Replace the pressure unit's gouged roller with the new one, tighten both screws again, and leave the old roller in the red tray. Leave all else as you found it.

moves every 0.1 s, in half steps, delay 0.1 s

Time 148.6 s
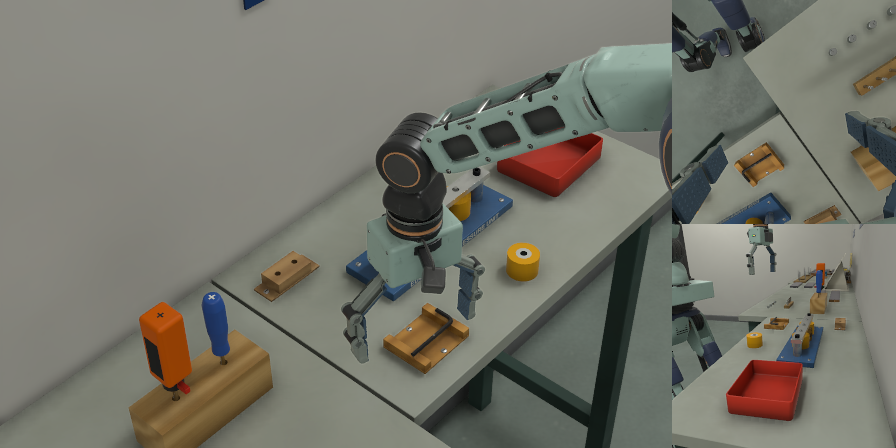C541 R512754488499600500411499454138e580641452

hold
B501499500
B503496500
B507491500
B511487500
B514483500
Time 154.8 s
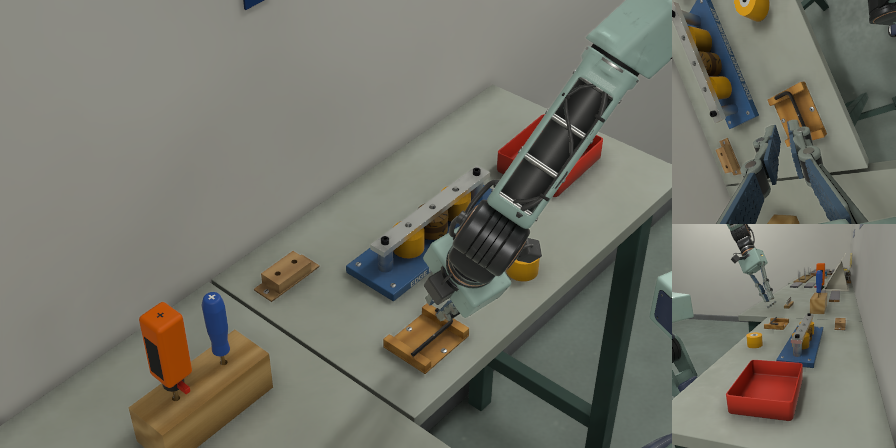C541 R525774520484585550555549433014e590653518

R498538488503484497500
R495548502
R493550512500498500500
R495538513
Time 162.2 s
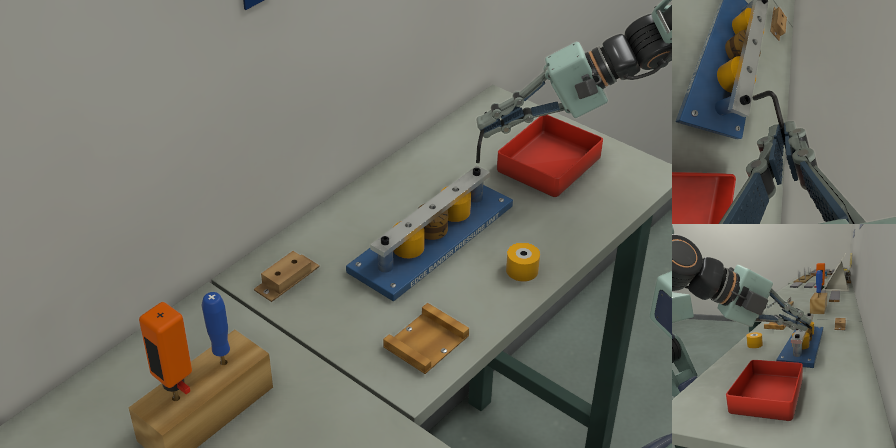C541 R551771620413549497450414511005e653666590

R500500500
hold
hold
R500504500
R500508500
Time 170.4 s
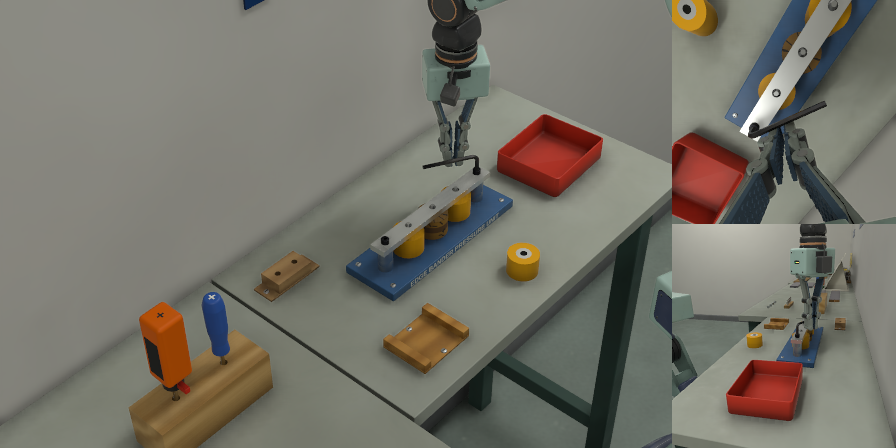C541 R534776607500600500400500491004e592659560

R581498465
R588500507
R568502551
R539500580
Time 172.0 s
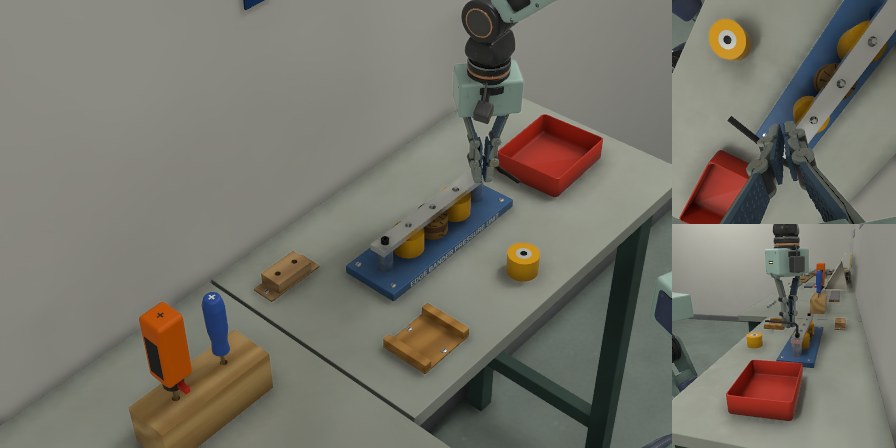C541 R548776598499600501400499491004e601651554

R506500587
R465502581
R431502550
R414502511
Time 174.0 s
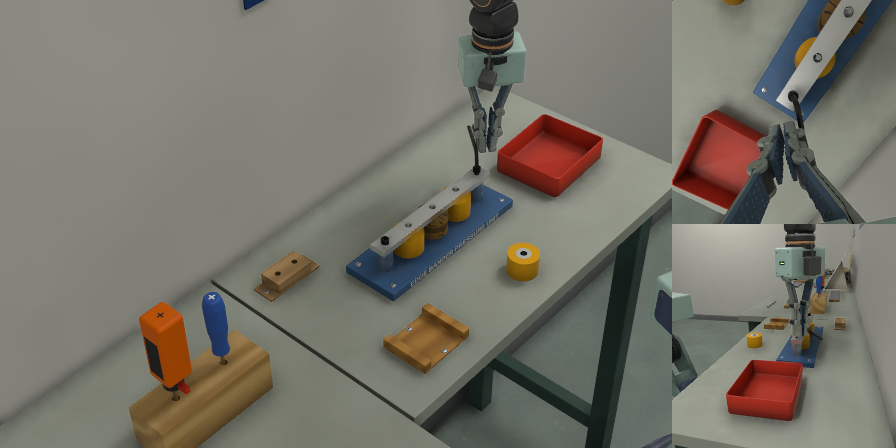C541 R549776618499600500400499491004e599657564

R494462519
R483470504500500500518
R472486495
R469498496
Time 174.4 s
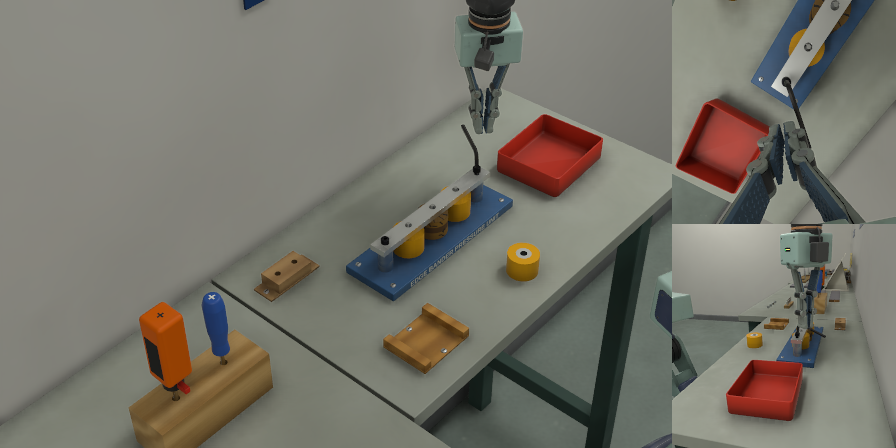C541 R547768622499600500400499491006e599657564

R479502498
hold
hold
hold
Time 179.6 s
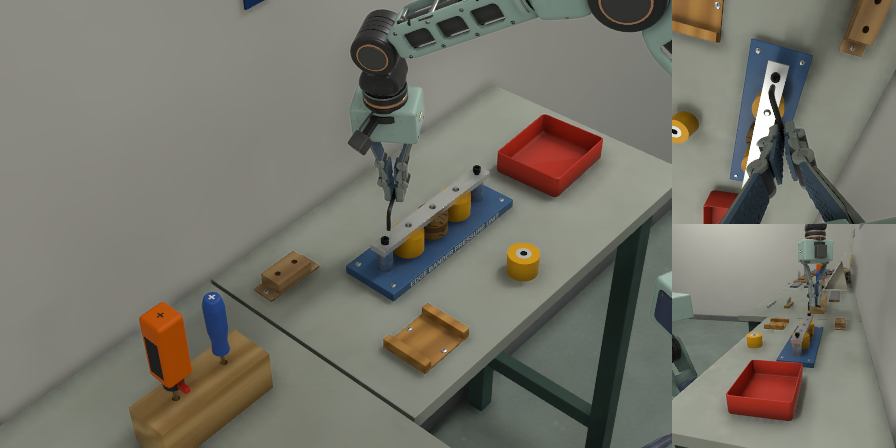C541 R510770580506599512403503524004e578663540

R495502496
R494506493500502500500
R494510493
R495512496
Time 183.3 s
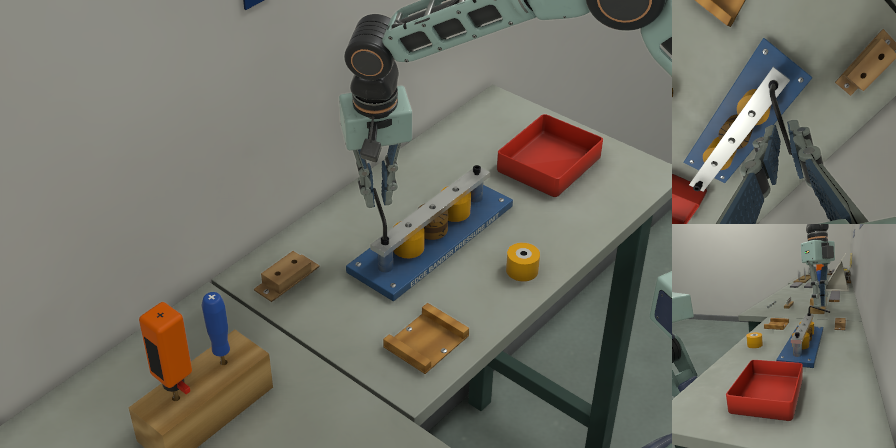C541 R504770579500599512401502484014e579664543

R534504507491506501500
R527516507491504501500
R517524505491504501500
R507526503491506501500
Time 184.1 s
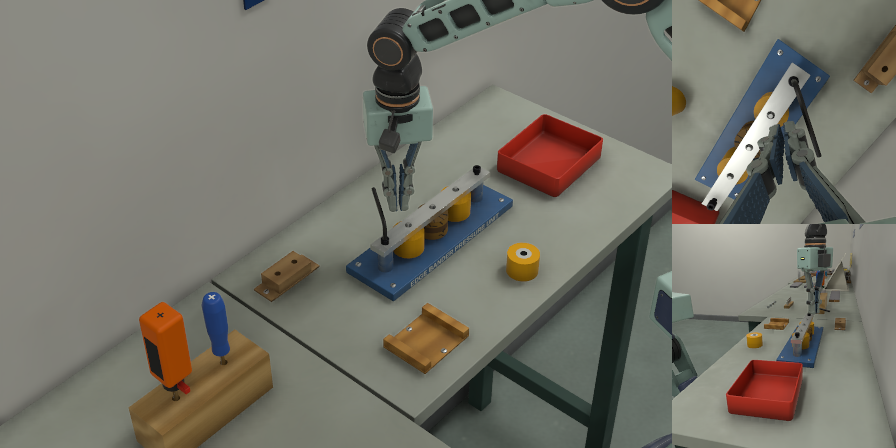C541 R511775581499600500400499492004e582663549

hold
hold
hold
hold
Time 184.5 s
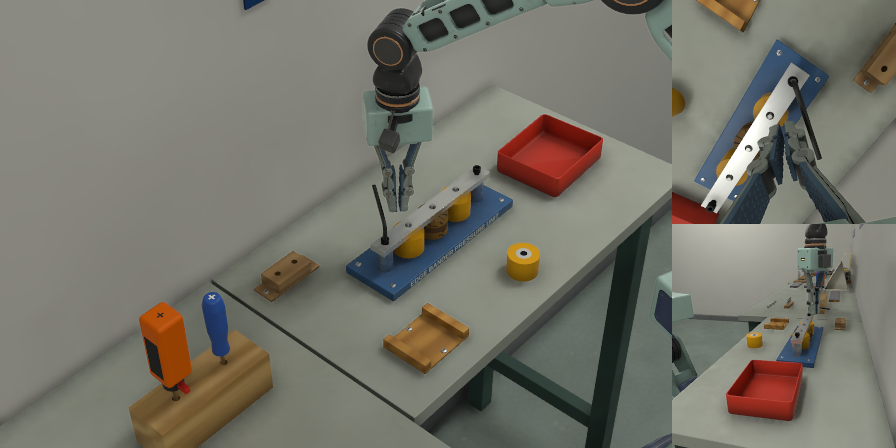C541 R511775581499600500400499492004e582663549

R499500497
R482502486
R460502475
R436502466
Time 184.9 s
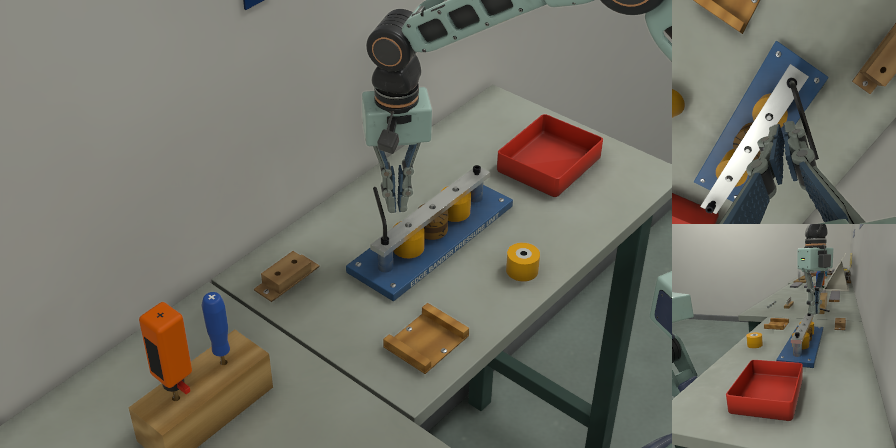C541 R510775580499600500400499492004e581664549

R425502457
R442502434
R478500416
R526498418
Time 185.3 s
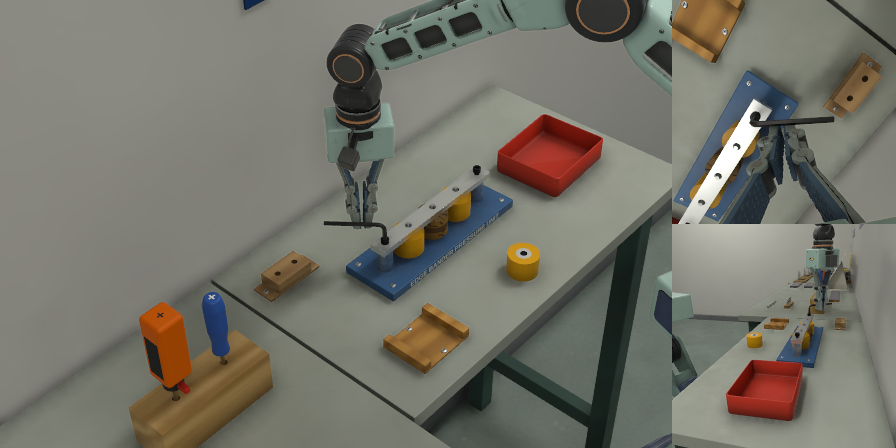C541 R496776570500600500400499492004e573670545

R561498438
R584498480
R586498522
R562500561
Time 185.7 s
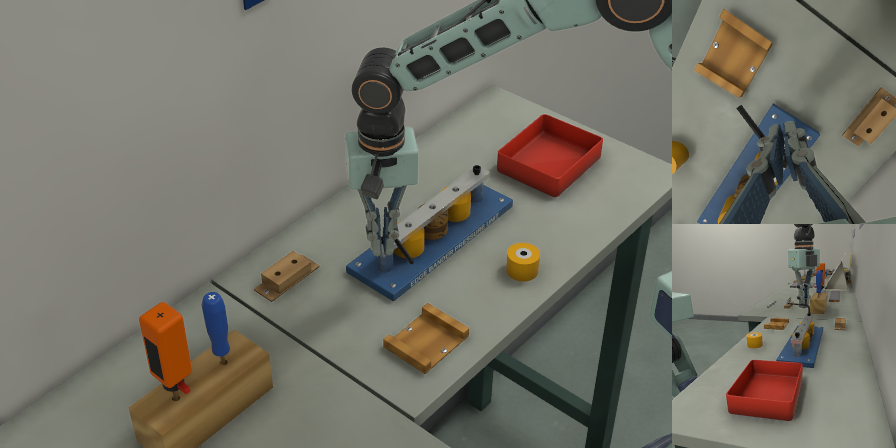C541 R507776557498600500400498492004e581661538

R529502585
R481502585
R442500569
R419502526
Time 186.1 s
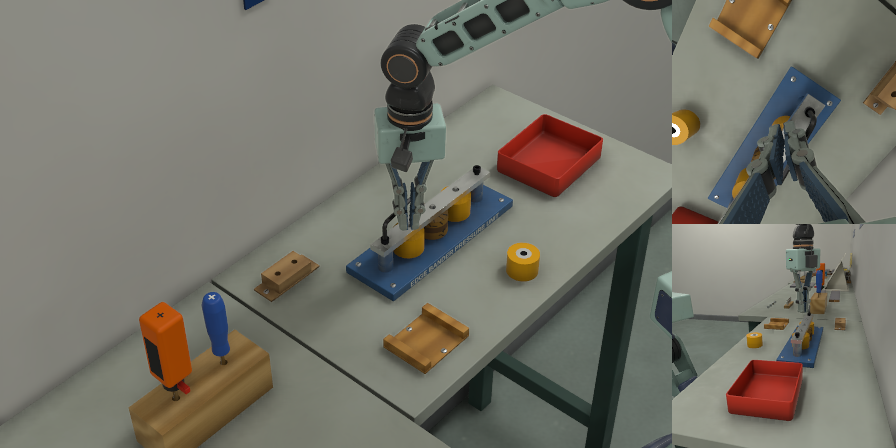C541 R513776573498600500400498492004e584660545

R415502485
R436500444
R465500419
R513498415
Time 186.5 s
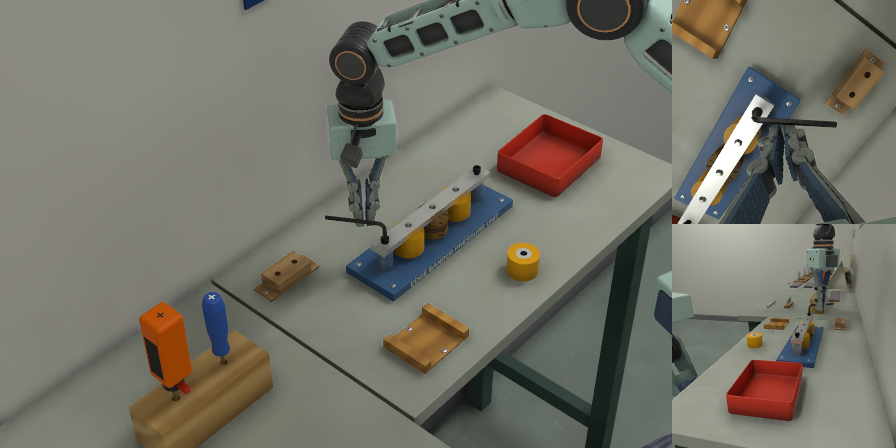C541 R497776571500600499400499492004e573670546

R551498428
R578498467
R588500507
R570500552
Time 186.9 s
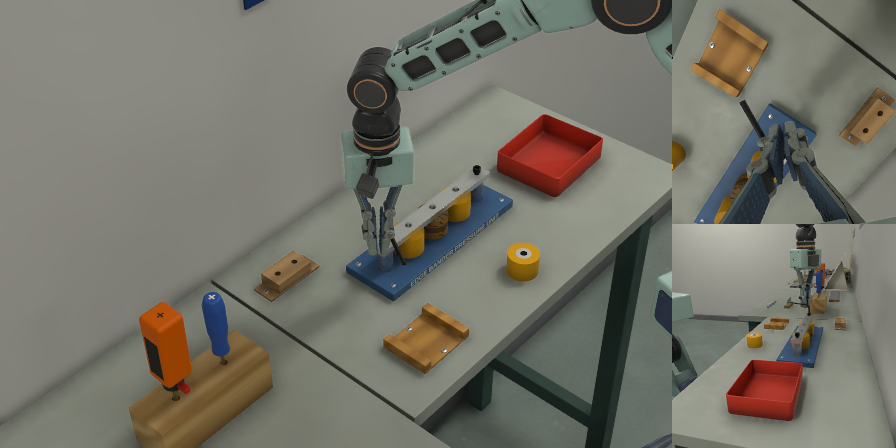C541 R506776557499600500400499492004e580661538

R540500578
R494500586
R455500575
R426502539
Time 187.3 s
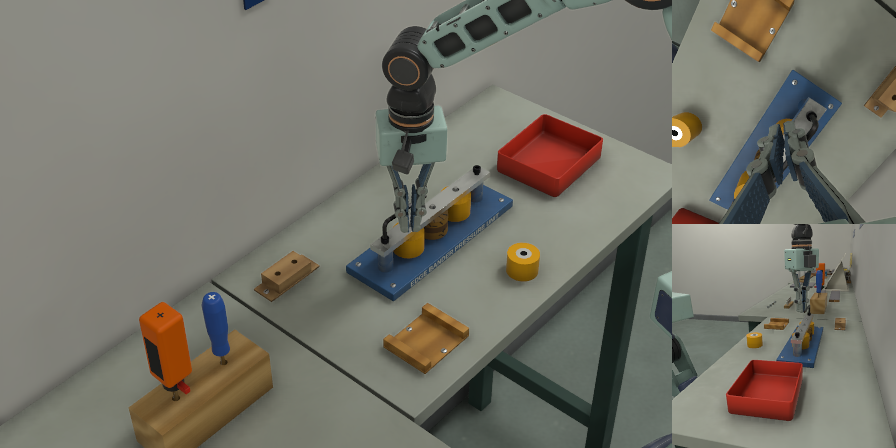C541 R514775571498600500400498492004e584659544

R411502501
R425502455
R453500423
R500498414
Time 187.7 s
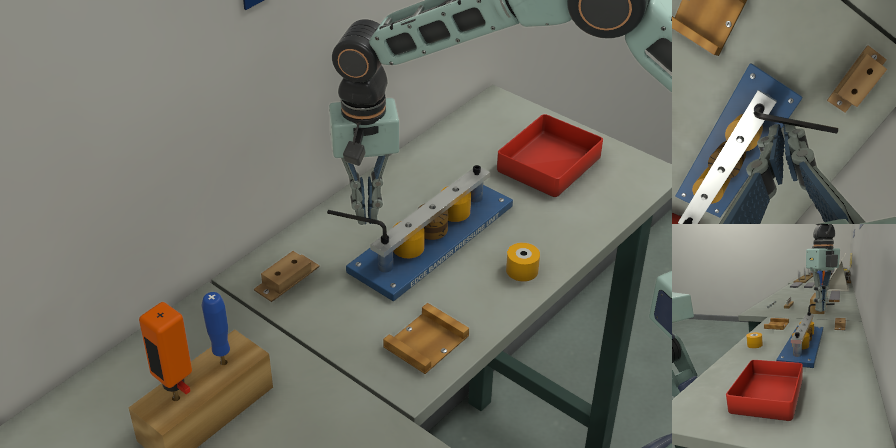C541 R498776573500600499400500492004e574670546

R540498421
R572498455
R587500492
R577500539
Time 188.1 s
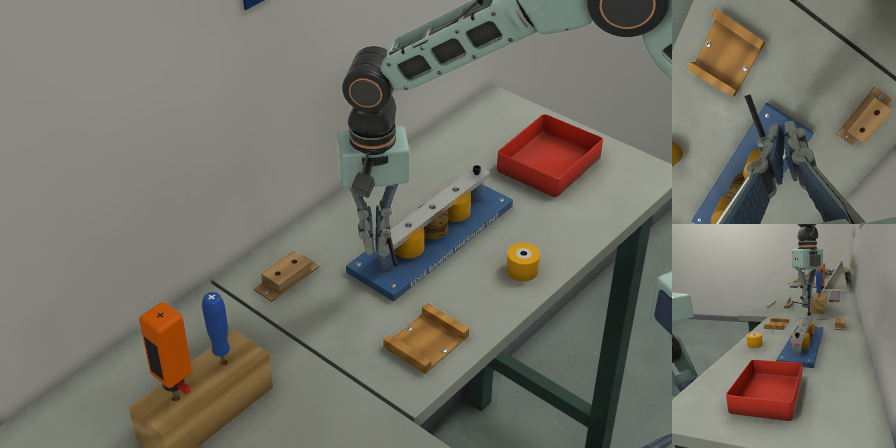C541 R507776557498600500400499492004e582660538

R551500572
R508500587
R467500582
R432502550
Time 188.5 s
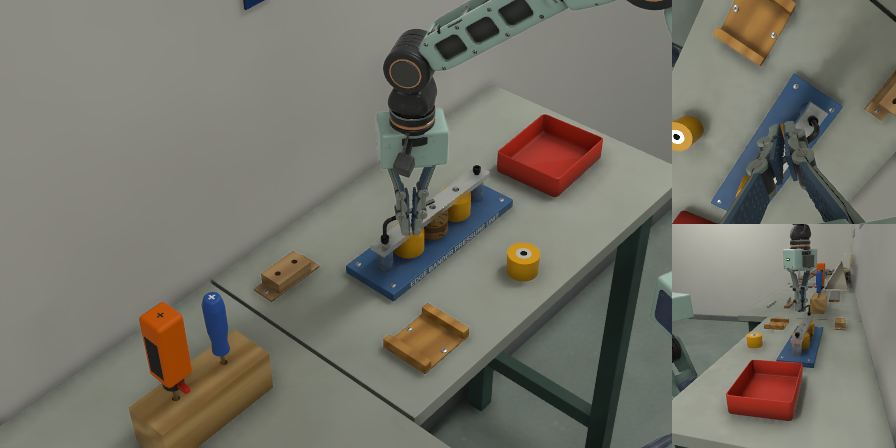C541 R515775570498600500400498492004e585659544

R412502514
R418500467
R443500432
R486500412
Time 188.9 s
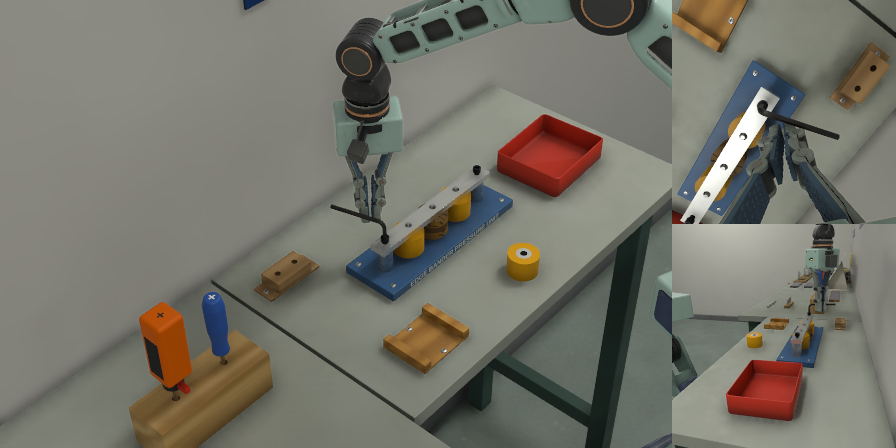C541 R499776574500600499400500492004e574670547

R527500416
R564498444
R585498480
R584500527
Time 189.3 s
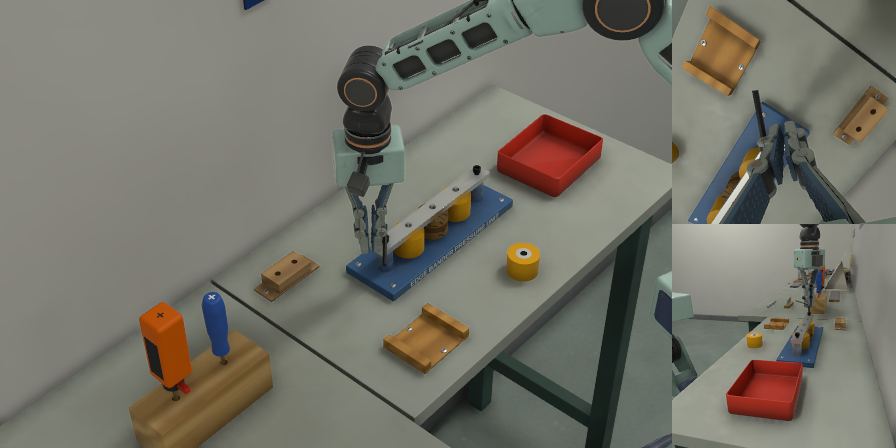C541 R505776557499600500400499492004e581660538

R562500561
R528500576
R495500571
R478502556
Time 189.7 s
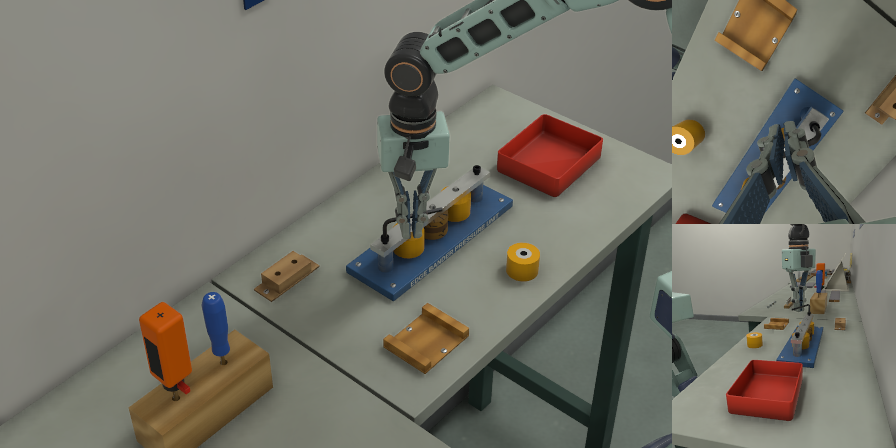C541 R516776568498600500400498492004e586658542

R473502536
R477500519
R485496511
R494480519
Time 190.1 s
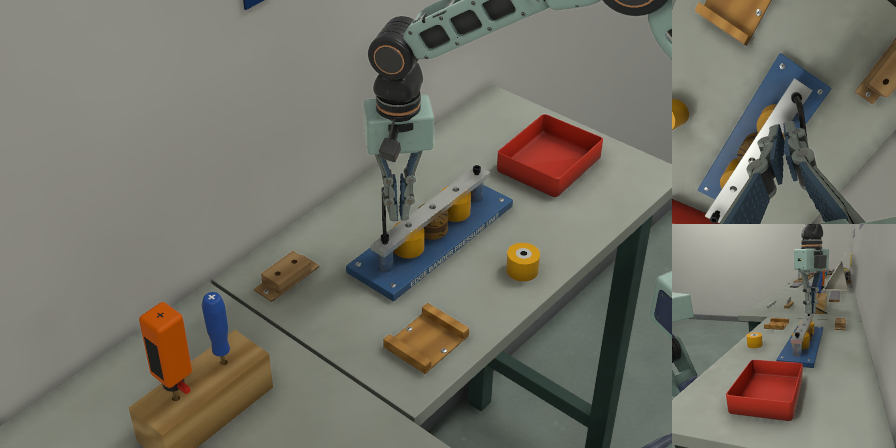C541 R511776576499600499400499492004e582662547

R500466528
R494462521
R483470506500500500518
R474486496
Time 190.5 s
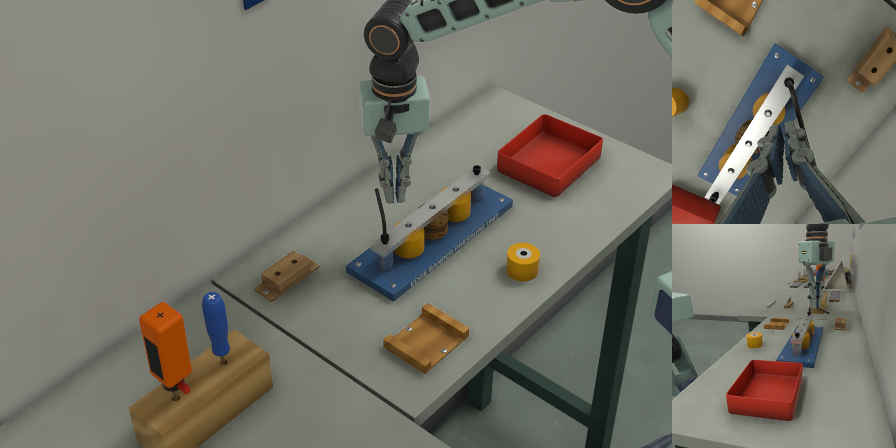C541 R510770581499600500400499492004e582662548

R470498494
R479502498
hold
hold
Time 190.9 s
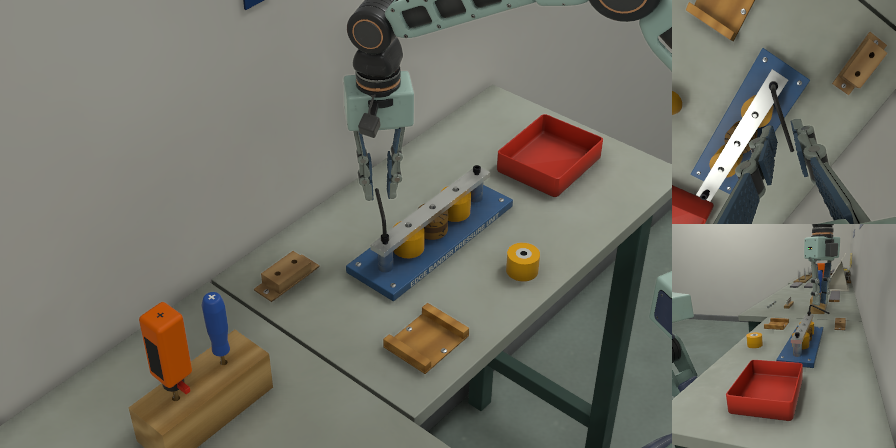C541 R504768580499600500400499492022e579665548

hold
hold
hold
R500504500
R500508500500498500500
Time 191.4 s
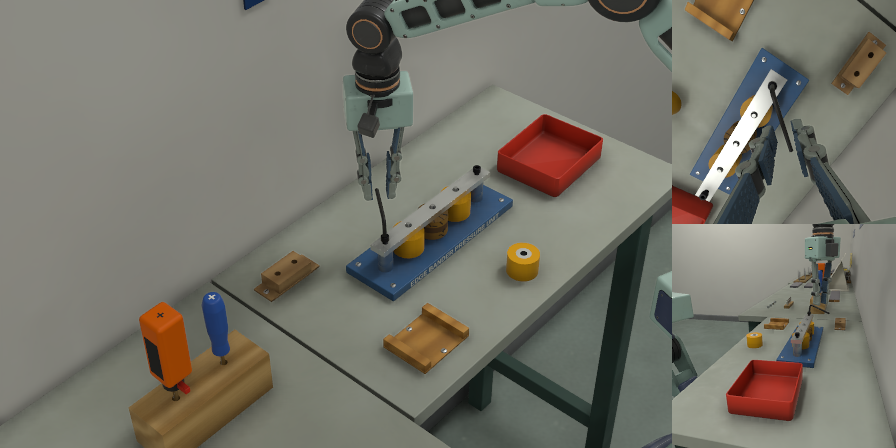C541 R504768580499600500400499492022e579665548

R500516500500496500500
R499520502500496500500
R499522502500496500500
R499520502500494500500
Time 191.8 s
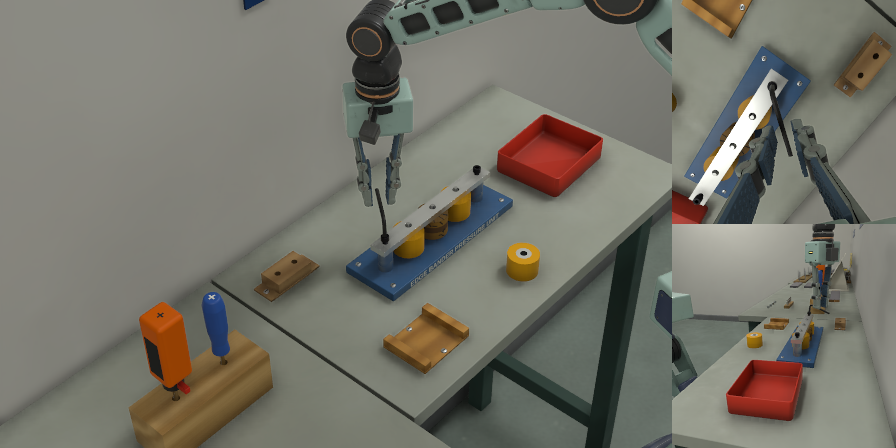C541 R504772581499600500401499489022e579666549

R500516500
R500510500500498500500
R500504500
hold
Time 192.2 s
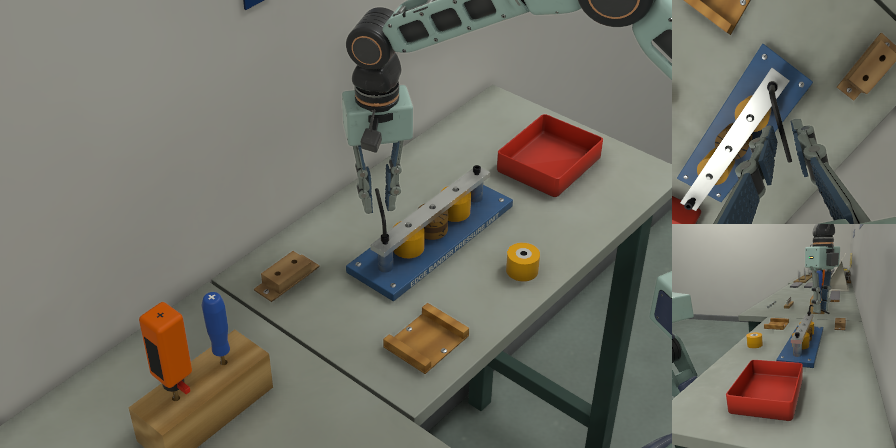C541 R504775581499600500401499486022e578667550

R502500501500500500478
hold
R500500500
hold
hold
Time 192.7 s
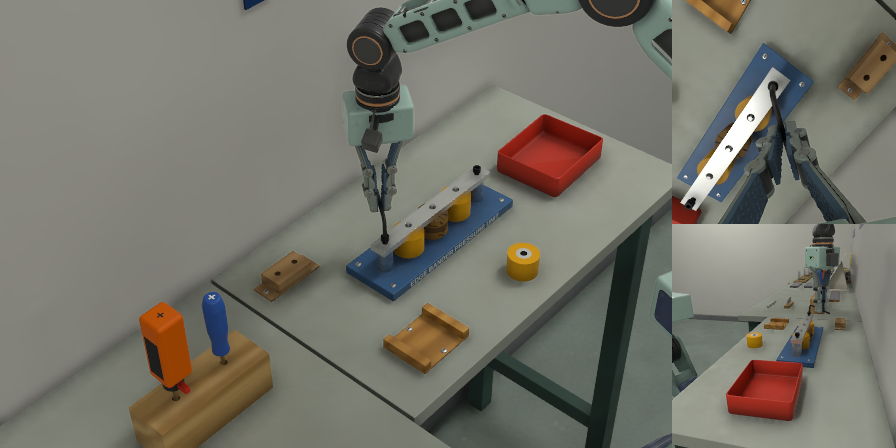C541 R504775581499600500401499486005e578667550

hold
hold
hold
hold
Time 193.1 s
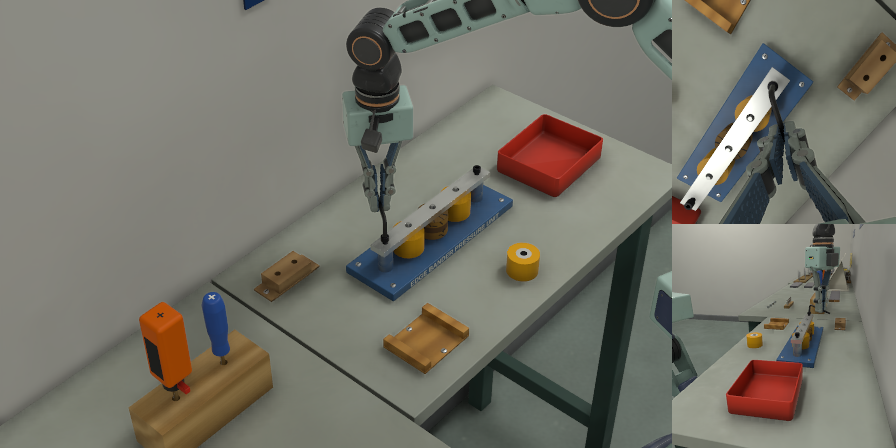C541 R504775581499600500401499486004e578667550

R498498499504496500500
R497496497508494501500
R496492494514490503500
R494490493517484505500
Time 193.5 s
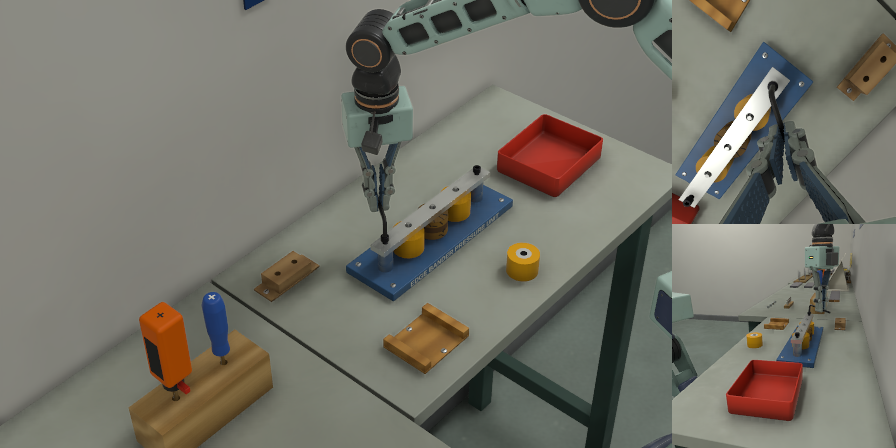C541 R504774580499600503401499484004e578667548

R492488493518482503500
R493486495513484501500
R495484502506490500500
R499484508502494501500
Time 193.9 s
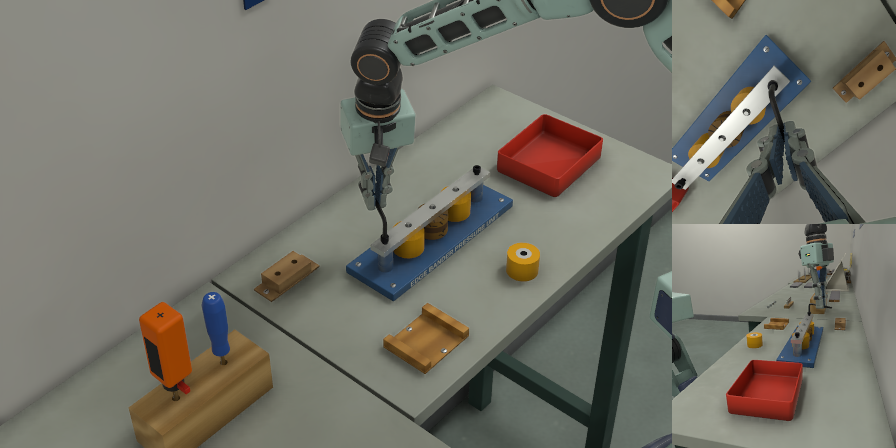C541 R502772579495599514404500472004e579663543

R501486509
R500490506
hold
R500498500
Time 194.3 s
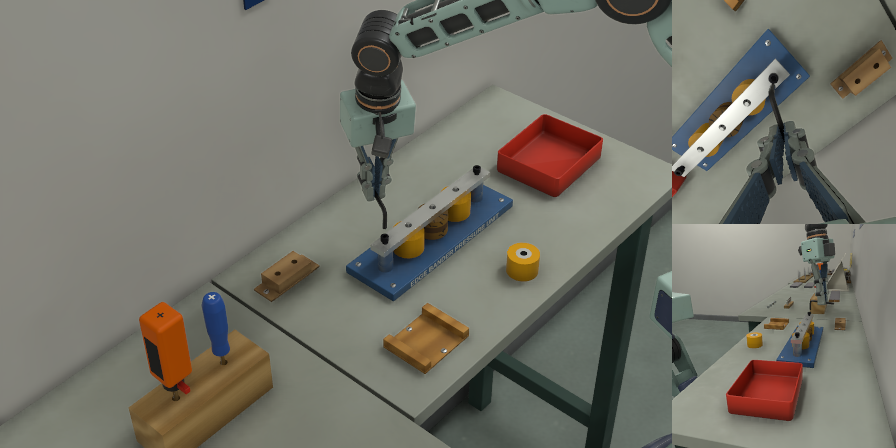C541 R502769581495599515405500469004e580662543

hold
hold
R496498500500504500500
R491496501500510500500
R486494499501518498500
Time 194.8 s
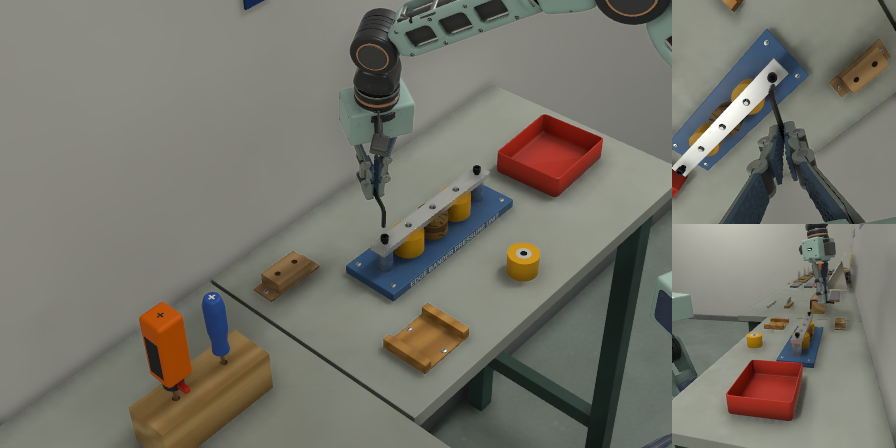C541 R501768581495599515404499471004e580662543

R481494499501526498500
R477494499501532498500
R475494499499536497500
R473496498499536497500
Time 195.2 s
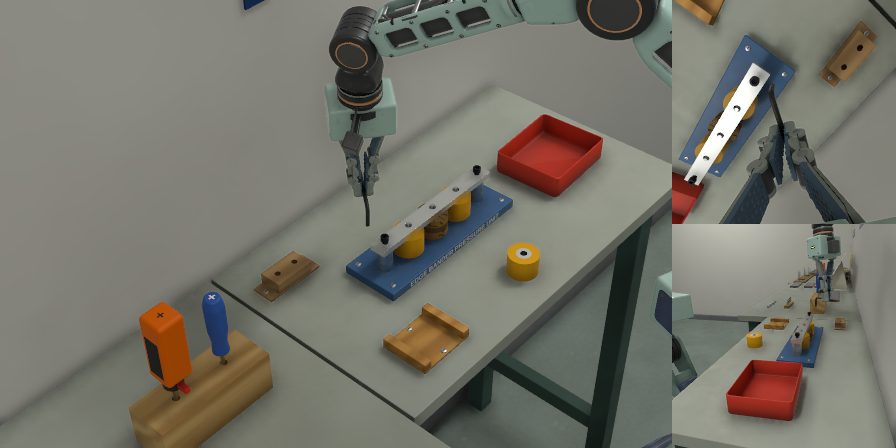C541 R497767580500599515400501492004e575667542

R475500499501536498500
R475510499501536498500
R475516499501536498500
R475524499500534500500
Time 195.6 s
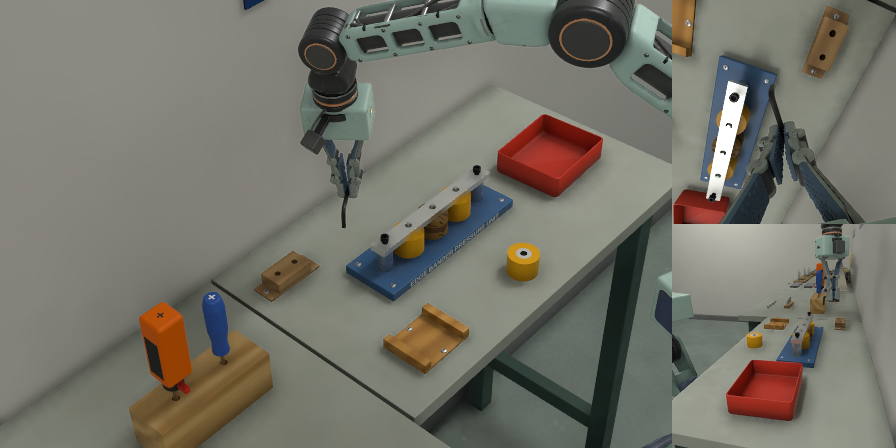C541 R492768580506599514402503520004e568676541

R475526497500536500500
R477526497500536500500
R477526497500534500500
R477526497499536502500
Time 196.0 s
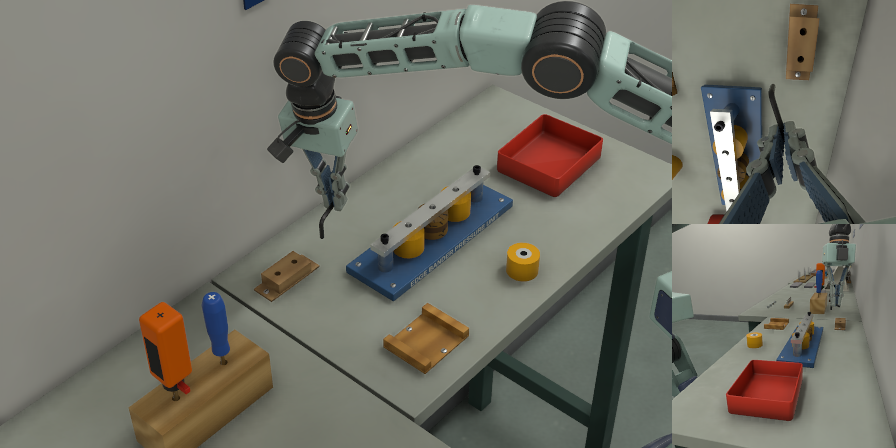C541 R486773579510599512411504545004e561687542

R477526499499534502500
R481528499500528500500
R485530500500524500500
R489524500500514500500
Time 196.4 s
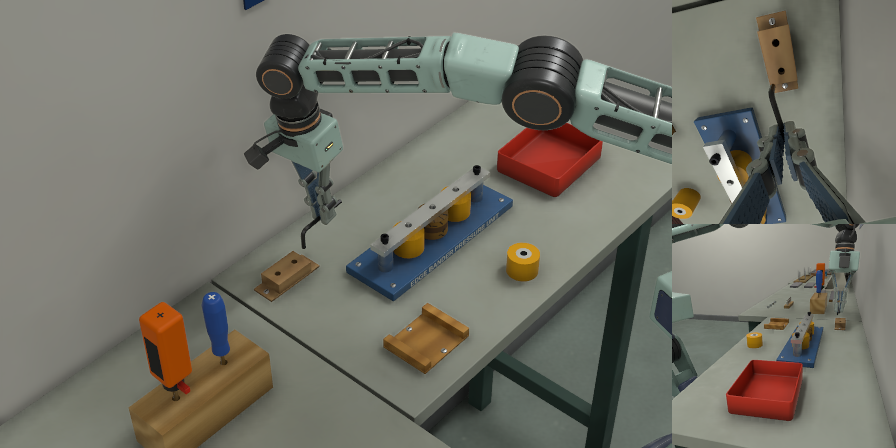C541 R482779579513599509424504565004e556701545

R496516500500506500500
R498508499
hold
hold
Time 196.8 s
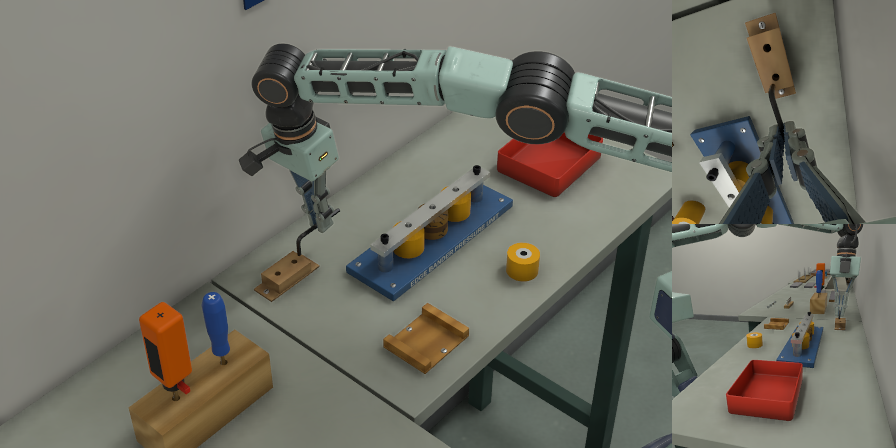C541 R480782579513599508428504569004e555707547

R498500499
R496504499
R492510499
R490514498499500502500
R493516497
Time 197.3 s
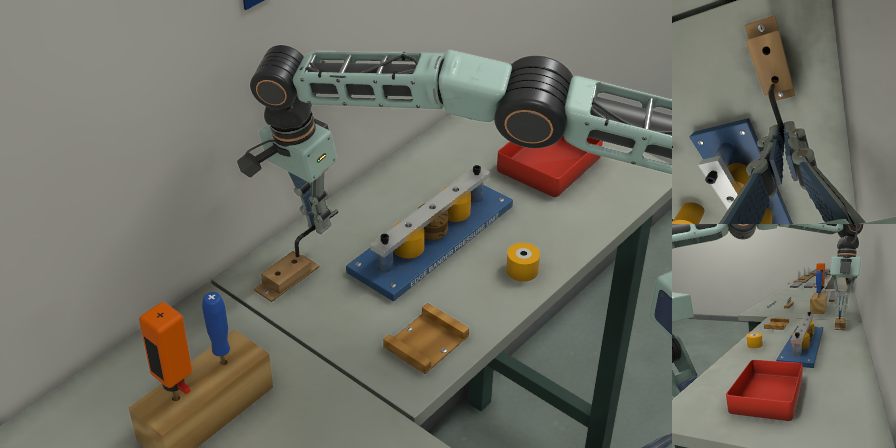C541 R479783579513599508427504569004e554710547

R496516499
R497520501
R499522502499500502500
R501520503495500507500
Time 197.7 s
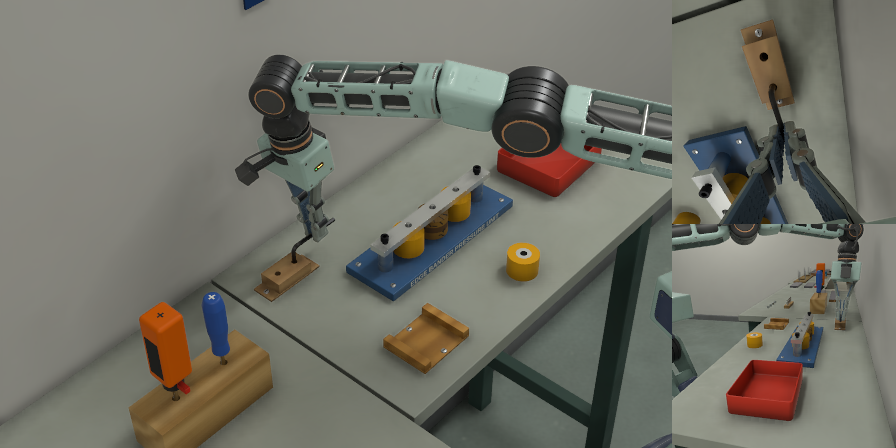C541 R478787578512599508427504569004e554714548

R502518501492500510500
R501512503493500508500
R501506503494500504500
R502502501497500503500
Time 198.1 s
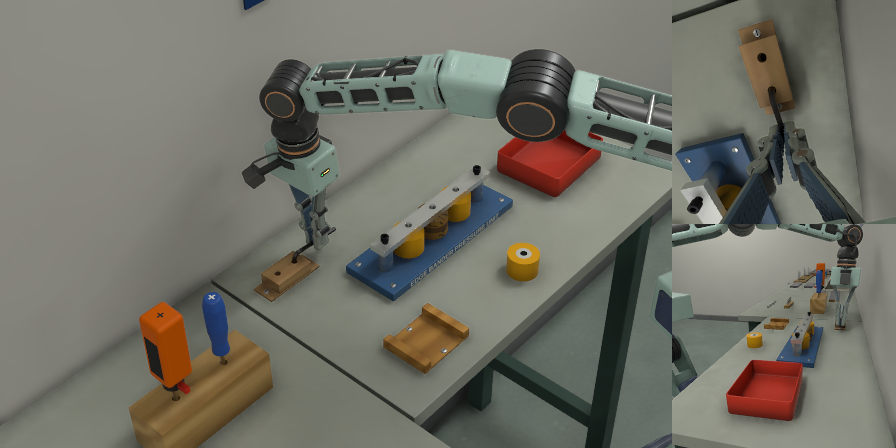C541 R479791579507600503427503569004e555707548

hold
hold
hold
R500500500500500500512
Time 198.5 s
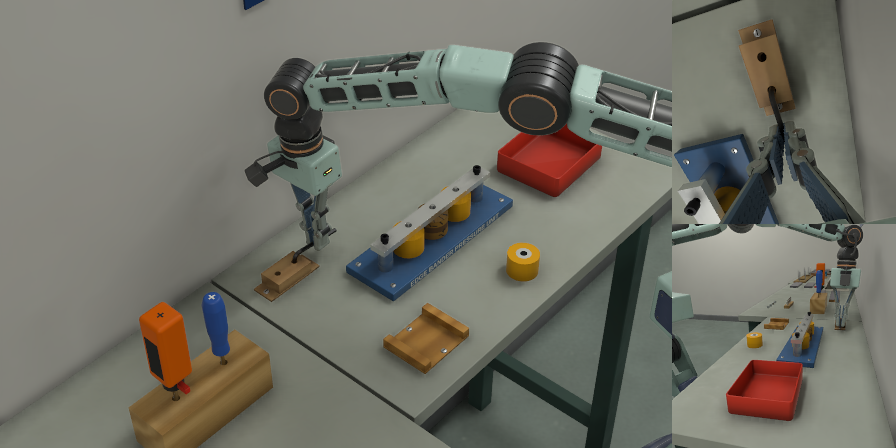C541 R479792579506600502427503569004e556705548

R500500500
hold
hold
R500498500
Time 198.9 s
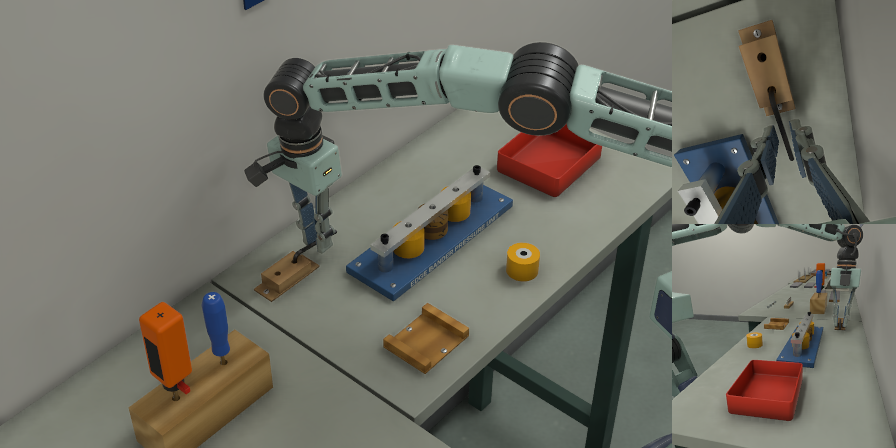C541 R479791579506600502427503569018e556705548

R500492500
R500480500
R500458500
R502438501
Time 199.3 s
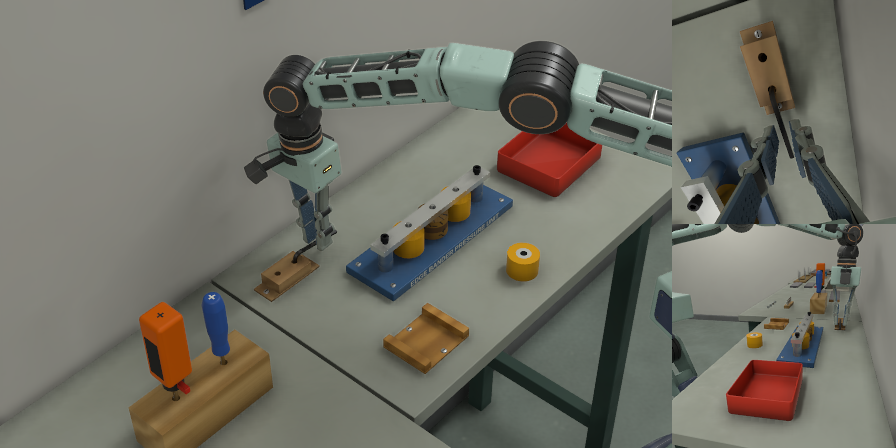C541 R479789579506600502427503569018e556704548

R518432503
R538440507
R564462513499500502500
R587484515499500504522
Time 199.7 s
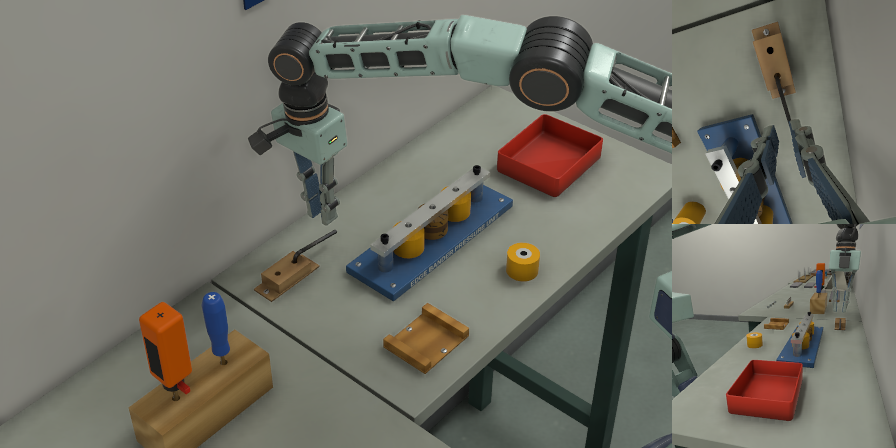C541 R483776580506600502427503569018e560693547

R601498517499500504500
R605502516499500504500
R607504517
R607504517499500502500
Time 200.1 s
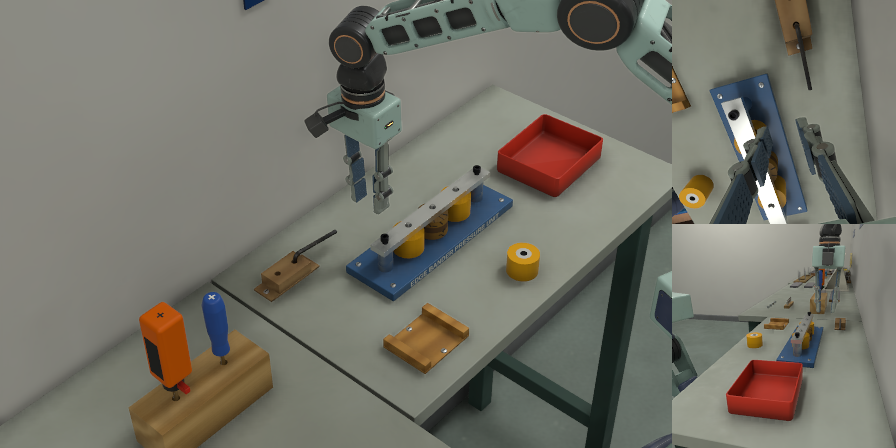C541 R503774583502600501427500569040e574670545

R589510514499500504500
R569520510
R540530507498500499500
R516534502498500499500
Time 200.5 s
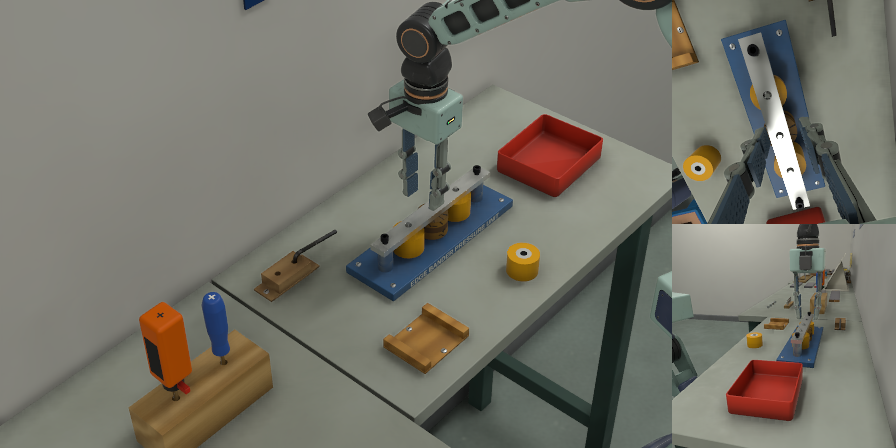C541 R523777587498600501427498569040e585659546

R504526500
R500514500
R500506500
hold
